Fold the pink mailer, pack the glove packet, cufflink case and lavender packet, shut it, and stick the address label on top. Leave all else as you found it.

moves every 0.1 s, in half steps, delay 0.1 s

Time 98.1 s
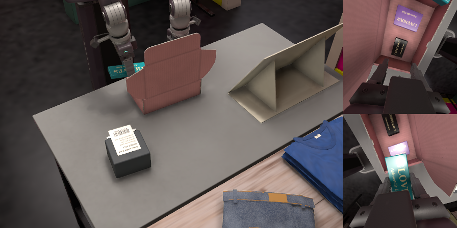C545 R467721528512599506537501407054e435611560 L509723549498600499436499577059e499608592

R618542545504488484500 L580450548504442504500
R611538541503488486500 L593464531504440504497
R570524527503492490500 L605480514502442504500
L607492498502444504497
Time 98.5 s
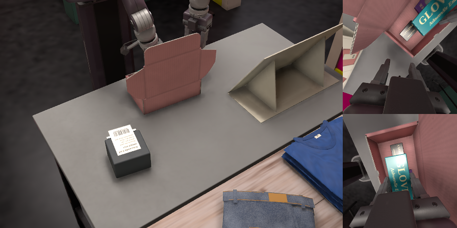C545 R488729536519598510545501411054e445620562 L524714558495600499412496547053e507603598

L597496477502442504500
L585496454502438504497
L555498425502440504500
L529500410502446502497
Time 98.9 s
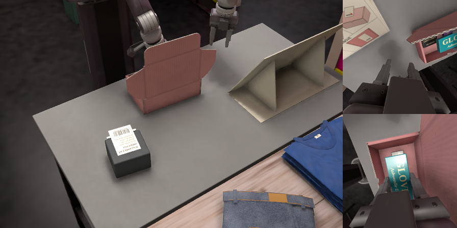C545 R491730537521597511546500411054e446622563 L547713551491600497400491500047e521614596

L508500436500468500500
R498498502 L500498476498488500497
hold
L498496504498500500497
